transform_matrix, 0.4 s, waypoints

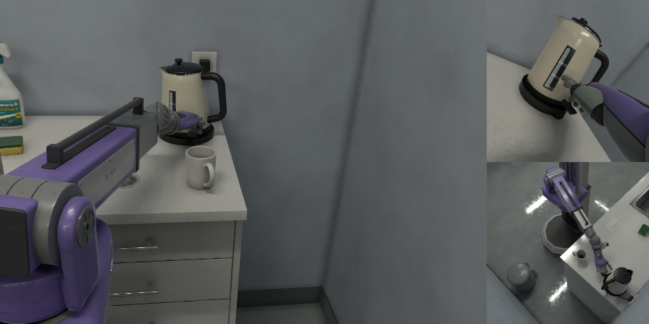R 304 758 957, 15 39 -91, 54 73 41, 0, tips 64 96 80, 23 88 109, 5 92 116, -14 87 111, -33 76 96. Camera 237 -609 1585, 16 88 -45, 99 -15 6
matrix: -0.826 0.543 0.151 0.304 0.555 0.734 0.392 0.758 0.102 0.408 -0.907 0.957; gripper: 0.000; thumb: 0.064 0.096 0.080; index: 0.023 0.088 0.109; middle: 0.005 0.092 0.116; ring: -0.014 0.087 0.111; little: -0.033 0.076 0.096

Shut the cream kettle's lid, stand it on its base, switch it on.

matrix: -0.826 0.543 0.151 0.305 0.555 0.734 0.393 0.759 0.102 0.408 -0.907 0.953; thumb: 0.065 0.096 0.079; little: -0.033 0.077 0.096
